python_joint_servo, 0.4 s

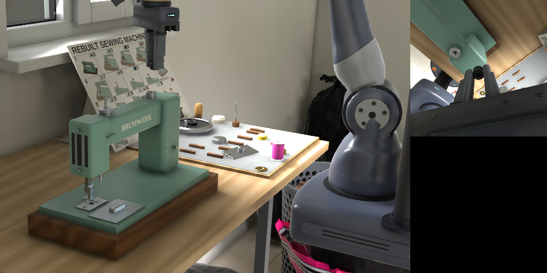R joints -14 25 71 0 84 -50, 505 114 289, 0 0 -100, 90 -43 0, 19. Torso joints 513. Base. Camera -222 1313 558, 43 -85 -29, -89 -46 4
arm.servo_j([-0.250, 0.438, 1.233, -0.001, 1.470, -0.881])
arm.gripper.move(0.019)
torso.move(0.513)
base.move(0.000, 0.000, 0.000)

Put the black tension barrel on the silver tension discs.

arm.servo_j([-0.455, 0.513, 1.111, 0.000, 1.521, -0.807])
arm.gripper.move(0.000)
